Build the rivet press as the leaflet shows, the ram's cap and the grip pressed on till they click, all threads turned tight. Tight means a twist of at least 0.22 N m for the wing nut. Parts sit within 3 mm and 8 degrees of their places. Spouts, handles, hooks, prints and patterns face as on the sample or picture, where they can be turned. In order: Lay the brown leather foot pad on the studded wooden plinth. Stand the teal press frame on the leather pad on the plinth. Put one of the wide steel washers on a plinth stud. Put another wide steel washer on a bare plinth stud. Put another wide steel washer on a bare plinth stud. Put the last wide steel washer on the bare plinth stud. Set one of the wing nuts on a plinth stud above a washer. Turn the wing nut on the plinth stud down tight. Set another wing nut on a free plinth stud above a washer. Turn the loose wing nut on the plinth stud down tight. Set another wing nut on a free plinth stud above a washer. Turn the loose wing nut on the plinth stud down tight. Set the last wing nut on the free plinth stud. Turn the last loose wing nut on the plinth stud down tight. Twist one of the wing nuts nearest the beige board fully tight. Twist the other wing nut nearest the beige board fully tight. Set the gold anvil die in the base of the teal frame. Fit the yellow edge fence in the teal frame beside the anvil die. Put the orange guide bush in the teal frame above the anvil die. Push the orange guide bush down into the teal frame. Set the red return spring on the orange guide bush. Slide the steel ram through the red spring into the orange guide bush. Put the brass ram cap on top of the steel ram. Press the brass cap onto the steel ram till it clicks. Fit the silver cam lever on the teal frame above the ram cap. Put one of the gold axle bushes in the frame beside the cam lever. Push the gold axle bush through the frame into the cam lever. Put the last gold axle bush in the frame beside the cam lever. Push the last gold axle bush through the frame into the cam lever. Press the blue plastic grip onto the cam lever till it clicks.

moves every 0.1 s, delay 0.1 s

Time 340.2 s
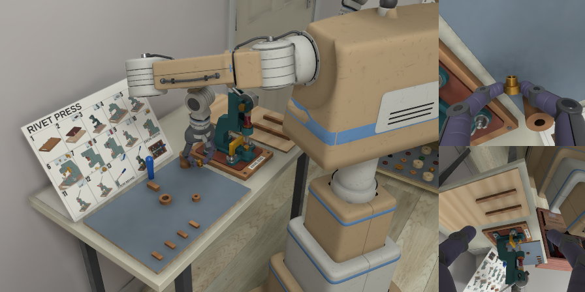C533 R592646604462589475555500416090t500447646i500553646e668572595 L485697529497599510407500464016t500517646i500484646e459606483

L515445507498513500500e500460518
Re498500500 L516441508497514499500e504450521
L517441508497514499500e509444519
L519442509497515500500e514440519
L523445509497517500500e521440519
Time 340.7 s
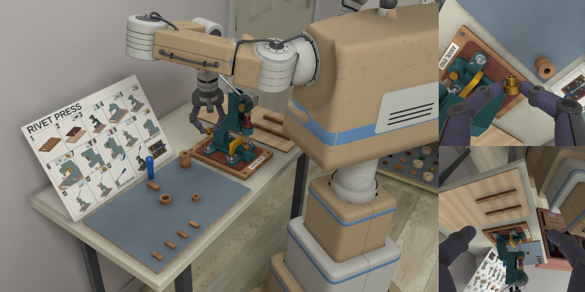C533 R592646604462589475555500416090t500447646i500553646e668572595 L493669533500600507401500488016t500517646i500484646e460585490

L528447510496519500500e524446519
L533451511496521501500e527457521
L538454513497523501500e532459522
L542458514497524501500e538460522
L544463515497524502500e540466524
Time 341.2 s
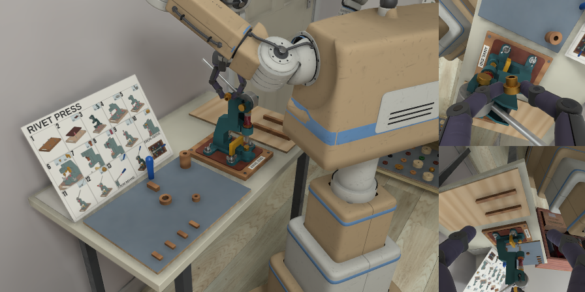C533 R592646604462589475555500416090t500447646i500553646e668572595 L509643540499600502403499525016t500517646i500484646e473558500

L542480519497522502500e538482530
L539496524497519501500e538494536
L533516528496513500500e536508541
L526529528497509500500
L517532521498506501500
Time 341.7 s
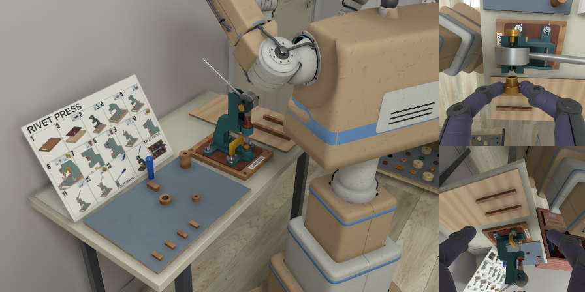C533 R592646604462589475555500416090t500447646i500553646e668572595 L527639550496600496416499554016t500517646i500484646e493549516

L508528510499504501500
L500523499
L495517493
L495509493
hold
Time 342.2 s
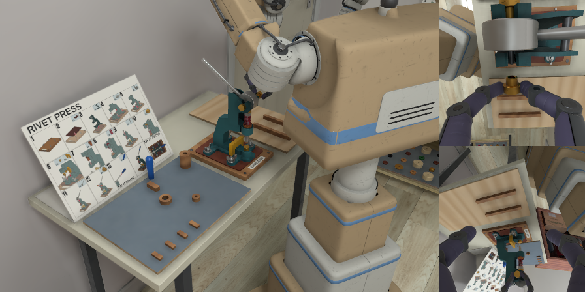C533 R592646604462589475555500416090t500447646i500553646e668572595 L531654555495600494420499559016t500517646i500484646e499558527

hold
hold
hold
L499499498
L498499498
L498499498
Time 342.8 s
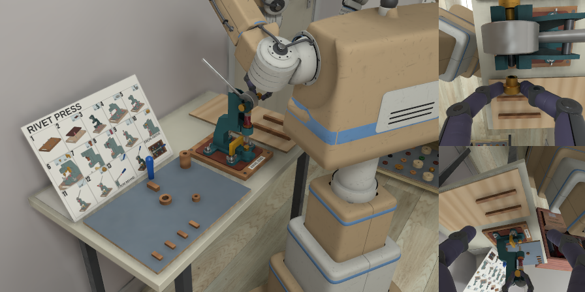C533 R592646604462589475555500416090t500447646i500553646e668572595 L531654555495600494420499559016t500517646i500484646e498558527

hold
hold
L497499495499501500500t500485493i500521491
L495499492498502501500t500476488i500533482
L495499491t500472484i500539476
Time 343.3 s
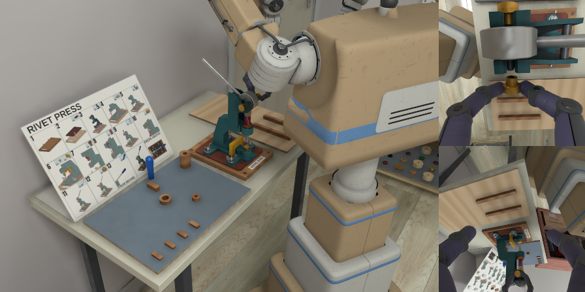C533 R592646604462589475555500416090t500447646i500553646e668572595 L530654554495600493420500560015t500516646i500484646e498558526

L496499492i500540475
L496499494
L496499494499500500500
hold
hold
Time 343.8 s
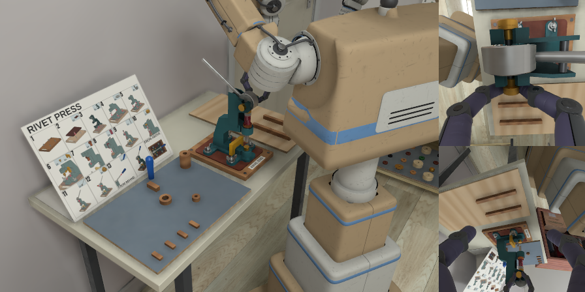C533 R592646605462589475555500416090t500447646i500553646e668572595 L528654551494600492421500561014t500515645i500484646e496558525

hold
hold
L500499498
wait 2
Lt500486494i500523490
Lt500499500i500501500
Lt500502500i500498500
Lt500503500i500496500
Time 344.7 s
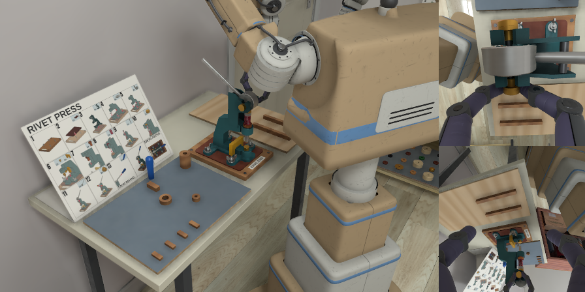C533 R592646604462589475555500416090t500447646i500553646e668572595 L528654551494599492421500561016t500516645i500484646e496558525

Lt500503499
hold
Lt500501500i500498500
Lt500501501i500498500
Lt500501501
Lt500502501
hold
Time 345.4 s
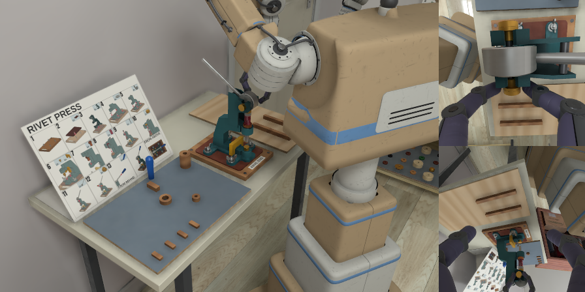C533 R592646604462589475555500416090t500447646i500553646e668572595 L528654551494599492421500561027t500522646i500479647e496558525

hold
L504499505502499499500
L508499510503499498500
L506499507503499499500
hold
hold
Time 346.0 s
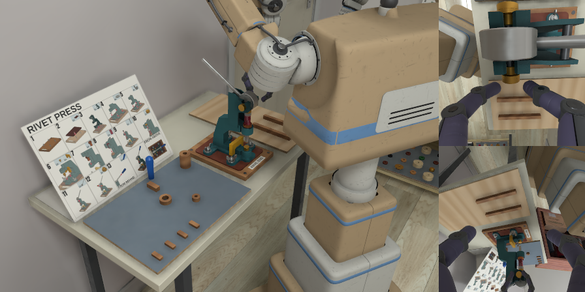C533 R592646605462589475555500416090t500447646i500553646e668572595 L530654554495600495420499560027t500522646i500478647e497559526

hold
Lt500495500i500505500
L500499499
Lt500495500i500505500
Lt500495500i500505500
Lt500495500i500505500
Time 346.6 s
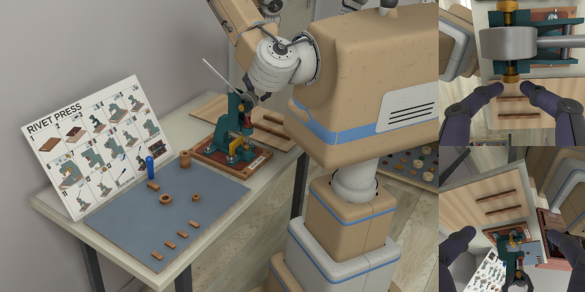C533 R592646604462589475555500416090t500447646i500553646e668572595 L530654554495600495420499560018t500518646i500483647e497559526

Lt500495500i500505500
Lt500495500i500505500
Lt500495500i500505500
Lt500495500i500505500
Lt500495500i500505500
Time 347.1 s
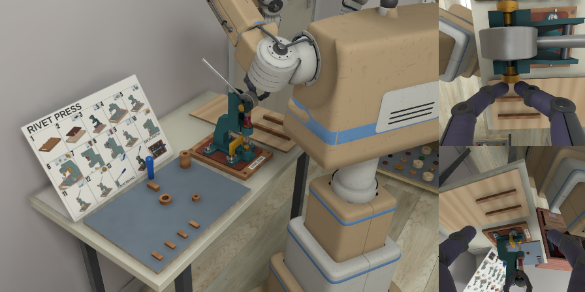C533 R592646604462589475555500416090t500447646i500553646e668572595 L530654554495600495420499560004t500510646i500490647e497559526

Lt500499500i500501500
Lt500491496i500513494
Lt500481489i500528483
Lt500477487i500533479
Lt500485492i500523487
L499499497t500492496i500513494
L497499495500500499500t500500499i500503499
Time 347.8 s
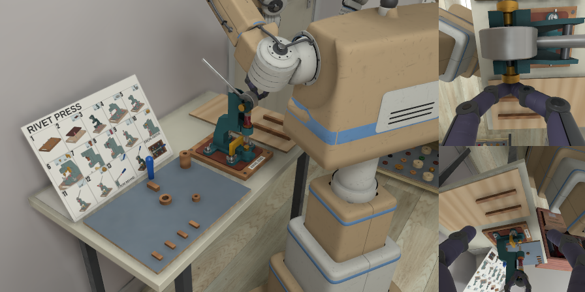C533 R592646604462589475555500416090t500447646i500553646e668572595 L530654554495600495420499560000t500505645i500494646e497559526

L496499494t500500499i500502499
L496499493
L496499493t500489494i500517491
L496499493t500478487i500531479
L496499493t500471480i500540467
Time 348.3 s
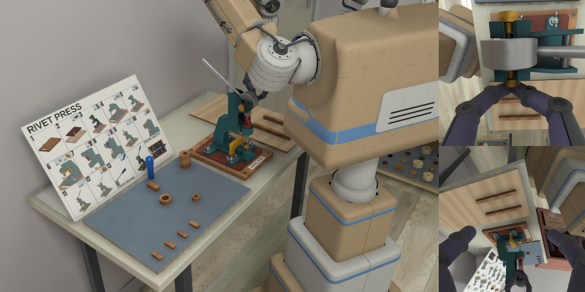C533 R592646605462589475555500416090t500447646i500553646e668572595 L529654553496600495420500560000t500506645i500495646e494559524

Li500540468
Lt500471481
hold
hold
L501499500i500540469
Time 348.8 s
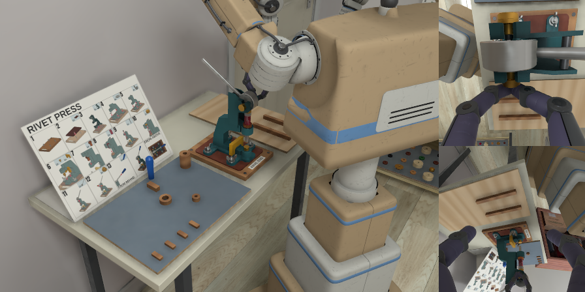C533 R592646605462589475555500416090t500447646i500553646e668572595 L529654552497600496420500560000t500505644i500495645e494559524

L505499504
L505499504
hold
hold
hold
